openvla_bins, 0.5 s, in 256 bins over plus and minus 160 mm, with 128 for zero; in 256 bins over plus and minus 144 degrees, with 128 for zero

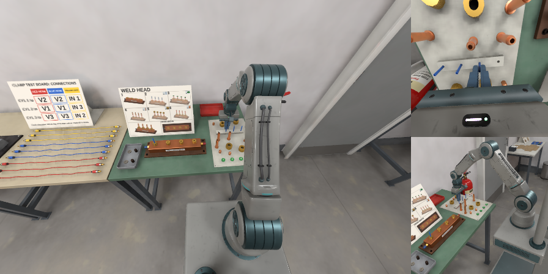R 135 -64 871, 0 65 76, -100 5 -4, 5. Base. Head -2 50. Camera 678, 0 -65 -76

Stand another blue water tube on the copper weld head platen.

126 114 110 128 128 128 0 128 128 128 128 128
